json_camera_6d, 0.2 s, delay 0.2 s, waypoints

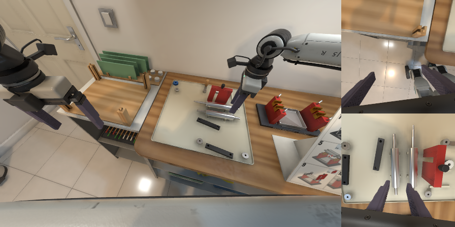R 280 -33 530, 0 60 80, 41 -73 55, 46. L -295 35 378, 0 61 80, 100 -1 1, 128. Base. Camera 491, 0 -61 -80
{"right": {"position": [0.280, -0.033, 0.530], "rotation": [-0.912, -0.324, 0.250, 0.409, -0.728, 0.550], "gripper": 0.046}, "left": {"position": [-0.295, 0.035, 0.378], "rotation": [-0.016, -0.795, 0.606, 1.000, -0.013, 0.009], "gripper": 0.128}, "base": [0.000, 0.000, 0.000]}

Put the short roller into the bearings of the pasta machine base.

{"right": {"position": [0.238, -0.028, 0.540], "rotation": [-0.968, -0.201, 0.152, 0.252, -0.770, 0.586], "gripper": 0.046}, "left": {"position": [-0.295, 0.036, 0.377], "rotation": [-0.016, -0.795, 0.606, 1.000, -0.013, 0.009], "gripper": 0.128}, "base": [0.000, 0.000, 0.000]}
